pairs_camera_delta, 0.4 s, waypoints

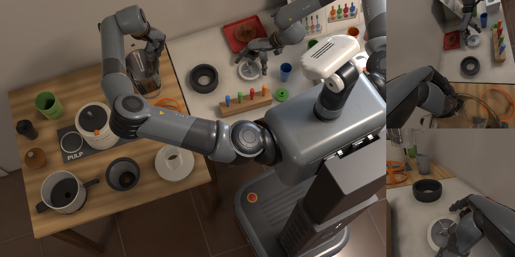R 219 -238 1790, -15 70 69, -82 -48 30, 66, tips 17 -10 123, 29 102 125, 6 43 75, -13 40 67. L -134 -236 1566, -16 65 74, -56 56 -62, 0, tips 17 -41 123, 24 -56 124, 6 -56 124, -13 -51 121. Base. Camera 1629, -8 -37 -93

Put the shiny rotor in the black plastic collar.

R: position x=+0 y=-3 z=-8 rotation rx=-0.1 ry=+0.0 rz=-0.1 grip=+1 thumb thumb_x=+0 thumb_y=+0 thumb_z=+0 index index_x=+0 index_y=+0 index_z=+0 middle middle_x=+0 middle_y=+0 middle_z=+0 ring ring_x=+0 ring_y=+0 ring_z=+0 | L: position x=+0 y=-1 z=-2 rotation rx=-0.3 ry=-0.3 rz=+0.2 grip=+1 thumb thumb_x=+5 thumb_y=-27 thumb_z=-13 index index_x=-2 index_y=+19 index_z=-9 middle middle_x=+0 middle_y=+14 middle_z=-8 ring ring_x=+0 ring_y=+0 ring_z=+0 | base forward=+0 left=+0 turn_left=+0.0
